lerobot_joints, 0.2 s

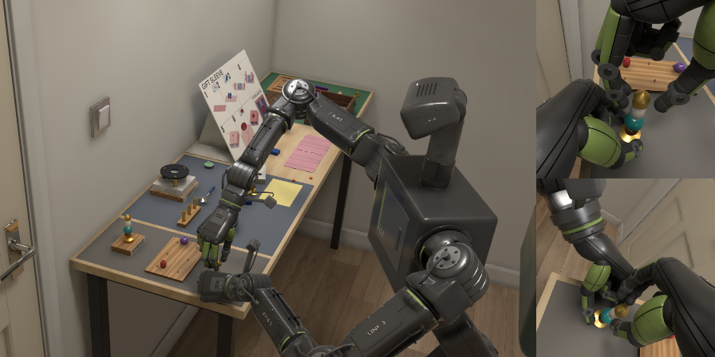R joints 115 52 -132 113 87 -27 15, 464 -169 83, -1 1 -100, 69 73 0, 25, tips 15 27 125, 24 66 126, 7 67 125, -10 40 66, -21 40 59. L joints 52 14 -77 91 33 -37 82, 467 -166 13, -16 -69 -70, -97 25 -3, 14, tips 17 -27 124, 15 -66 125, 6 -45 63, -10 -43 56, -22 -42 51. Torso joints 420. Base. Camera 622 1174 1094, -17 -85 -49, -99 15 8
{"right_j1.pos": 115.3, "right_j2.pos": 52.0, "right_j3.pos": -132.5, "right_j4.pos": 113.5, "right_j5.pos": 87.4, "right_j6.pos": -27.3, "right_j7.pos": 14.6, "right_grip.pos": 26, "right_thumb_x.pos": 14.5, "right_thumb_y.pos": 26.9, "right_thumb_z.pos": 124.9, "right_index_x.pos": 23.8, "right_index_y.pos": 66.2, "right_index_z.pos": 125.7, "right_middle_x.pos": 6.5, "right_middle_y.pos": 66.6, "right_middle_z.pos": 125.1, "right_ring_x.pos": -9.7, "right_ring_y.pos": 40.4, "right_ring_z.pos": 65.7, "right_little_x.pos": -21.2, "right_little_y.pos": 39.5, "right_little_z.pos": 59.0, "left_j1.pos": 52.1, "left_j2.pos": 14.3, "left_j3.pos": -77.2, "left_j4.pos": 90.5, "left_j5.pos": 33.3, "left_j6.pos": -37.3, "left_j7.pos": 82.2, "left_grip.pos": 14, "left_thumb_x.pos": 17.5, "left_thumb_y.pos": -26.9, "left_thumb_z.pos": 124.5, "left_index_x.pos": 15.0, "left_index_y.pos": -66.0, "left_index_z.pos": 125.0, "left_middle_x.pos": 6.2, "left_middle_y.pos": -45.1, "left_middle_z.pos": 62.8, "left_ring_x.pos": -9.9, "left_ring_y.pos": -42.9, "left_ring_z.pos": 55.7, "left_little_x.pos": -21.7, "left_little_y.pos": -41.7, "left_little_z.pos": 51.2, "t1.pos": 420.0, "forward.pos": 0.0, "left.pos": 0.0, "turn_left.pos": 0.0}

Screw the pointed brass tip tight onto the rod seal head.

{"right_j1.pos": 105.8, "right_j2.pos": 54.9, "right_j3.pos": -120.2, "right_j4.pos": 107.8, "right_j5.pos": 105.2, "right_j6.pos": -34.8, "right_j7.pos": -17.0, "right_grip.pos": 26, "right_thumb_x.pos": 14.7, "right_thumb_y.pos": 26.9, "right_thumb_z.pos": 124.9, "right_index_x.pos": 23.8, "right_index_y.pos": 66.2, "right_index_z.pos": 125.7, "right_middle_x.pos": 6.5, "right_middle_y.pos": 66.4, "right_middle_z.pos": 125.1, "right_ring_x.pos": -9.7, "right_ring_y.pos": 40.4, "right_ring_z.pos": 65.7, "right_little_x.pos": -20.8, "right_little_y.pos": 39.1, "right_little_z.pos": 59.4, "left_j1.pos": 52.0, "left_j2.pos": 14.2, "left_j3.pos": -77.2, "left_j4.pos": 90.4, "left_j5.pos": 33.1, "left_j6.pos": -37.5, "left_j7.pos": 82.2, "left_grip.pos": 0, "left_thumb_x.pos": 15.8, "left_thumb_y.pos": -37.6, "left_thumb_z.pos": 121.8, "left_index_x.pos": 16.5, "left_index_y.pos": -55.3, "left_index_z.pos": 122.2, "left_middle_x.pos": 6.2, "left_middle_y.pos": -44.4, "left_middle_z.pos": 62.5, "left_ring_x.pos": -10.0, "left_ring_y.pos": -43.1, "left_ring_z.pos": 55.3, "left_little_x.pos": -21.2, "left_little_y.pos": -41.2, "left_little_z.pos": 51.6, "t1.pos": 419.4, "forward.pos": 0.0, "left.pos": 0.0, "turn_left.pos": 0.0}
